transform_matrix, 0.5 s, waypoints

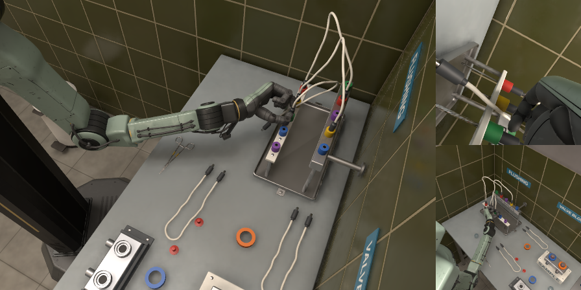R 794 25 1006, 93 -34 -15, 36 93 9, 10, tips 19 36 127, 23 77 130, 8 52 81, -13 50 71. Base. Camera 521 -584 1770, 4 55 -83, 100 -7 0
matrix: -0.108 0.359 0.927 0.794 0.141 0.929 -0.343 0.025 -0.984 0.093 -0.151 1.006; gripper: 0.010; thumb: 0.019 0.036 0.127; index: 0.023 0.077 0.130; middle: 0.008 0.052 0.081; ring: -0.013 0.050 0.071
base: 0.000 0.000 0.000

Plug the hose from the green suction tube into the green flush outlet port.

matrix: -0.379 0.214 0.900 0.667 0.160 0.973 -0.164 0.048 -0.911 0.082 -0.403 0.972; gripper: 0.016; thumb: 0.022 0.032 0.129; index: 0.023 0.080 0.131; middle: 0.008 0.052 0.089; ring: -0.013 0.049 0.079
